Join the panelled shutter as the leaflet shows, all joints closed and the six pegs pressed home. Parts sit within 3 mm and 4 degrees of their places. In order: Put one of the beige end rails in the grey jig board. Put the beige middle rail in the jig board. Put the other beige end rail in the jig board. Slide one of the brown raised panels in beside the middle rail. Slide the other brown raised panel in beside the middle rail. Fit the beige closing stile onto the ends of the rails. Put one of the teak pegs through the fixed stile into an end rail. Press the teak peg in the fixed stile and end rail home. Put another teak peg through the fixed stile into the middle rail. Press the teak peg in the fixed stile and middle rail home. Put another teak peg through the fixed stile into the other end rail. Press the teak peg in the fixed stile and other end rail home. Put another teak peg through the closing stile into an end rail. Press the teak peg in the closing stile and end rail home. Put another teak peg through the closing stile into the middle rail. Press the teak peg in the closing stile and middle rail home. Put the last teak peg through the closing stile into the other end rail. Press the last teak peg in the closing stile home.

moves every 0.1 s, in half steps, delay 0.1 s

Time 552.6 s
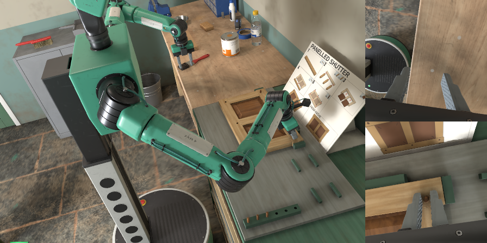C539 R572733486533594506519500402007e503682405 L465712622500600500598500521050e385636664

hold
hold
R498494498
R498492498
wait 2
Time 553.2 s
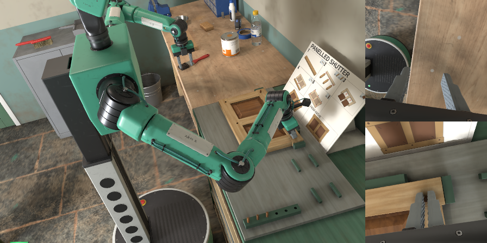C539 R572733486533594506519500402006e503682405 L465712622500600500598500521050e385636664

hold
R498498498
R498500498500500498516
hold
hold
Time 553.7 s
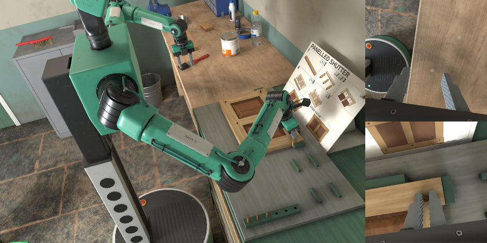C539 R572733486533594506519500402021e503682405 L465712622500600500598500521050e385636664

hold
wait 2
R498474496
R496448490
R488450476
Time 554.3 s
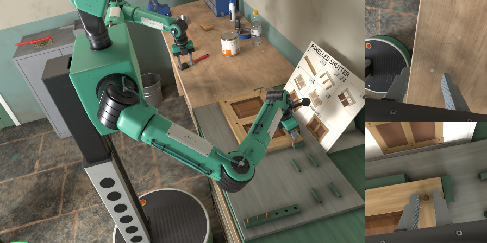C539 R572731486533594506519500402022e503681404 L465712622500600500598500521050e385636664

R478470458e490480458
R467484432
R457492417
R453498409
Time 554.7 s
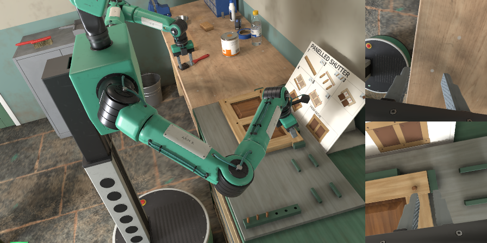C539 R568723478534594506519500402022e500677395 L465712622500600500598500521050e385636664

R453498409
R451500407
R451500407
R453498409
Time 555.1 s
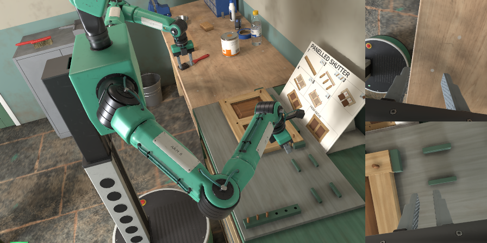C539 R558723458534594506519500402022e488673376 L465712622500600500598500521050e385636664

R453498411
R453498409
R453498409
R453498409
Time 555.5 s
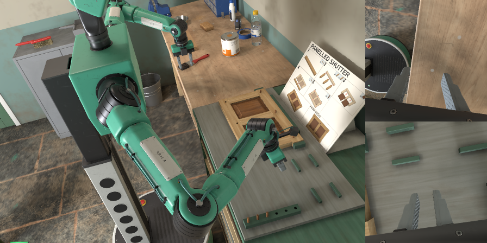C539 R547723438534594506519500402022e473664360 L465712622500600500598500521050e385636664

R453498409502500500500
R451498409
R451498411
R455500415
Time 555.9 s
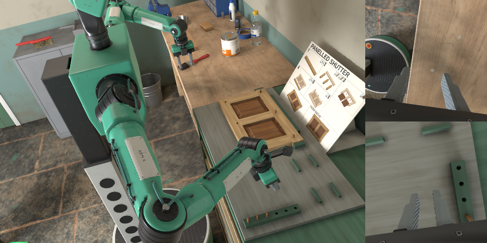C539 R537723418534594507519500402022e456648349 L465712622500600500598500521050e385636664

R459504422
R469518444
R484530466
R492540484
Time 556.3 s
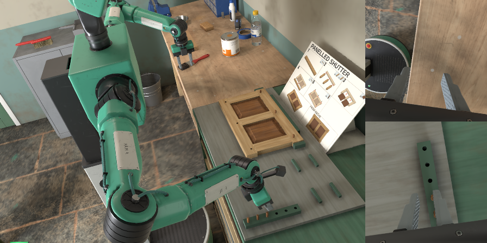C539 R529725402534594507519500402022e445634344 L465712622500600500598500521050e385636664

R498540496
R498526500
hold
hold
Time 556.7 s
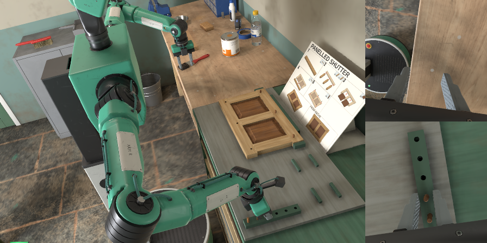C539 R528733400534594507519501402022e446636345 L466712622500600500598500521050e386636664

hold
hold
hold
R500498502
hold
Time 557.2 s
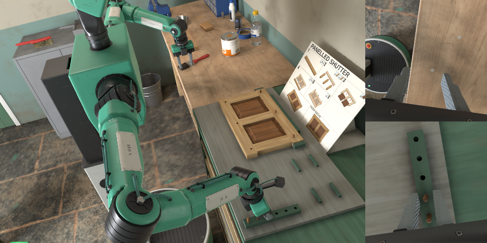C539 R528733400534594507519500402022e446636345 L465712622500600500598500521050e385636664

hold
hold
R498498500500500500478
hold
